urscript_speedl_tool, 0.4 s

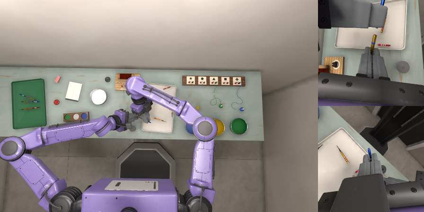R -52 1018 62, 19 74 -65, -61 -43 -67, 5. L -110 1052 80, 61 75 26, -16 43 -89, 6. Base. Camera 1169, 1 99 13, 100 -1 0

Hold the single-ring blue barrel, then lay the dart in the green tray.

speedl(in_tool([-0.011, 0.001, 0.000, 0.01, 0.00, -0.03]), a=5) # right
rq_move(255) # right
speedl(in_tool([0.000, 0.000, 0.000, 0.00, 0.00, 0.00]), a=5) # left
rq_move(255) # left
set_base([0.000, 0.000, 0.000])
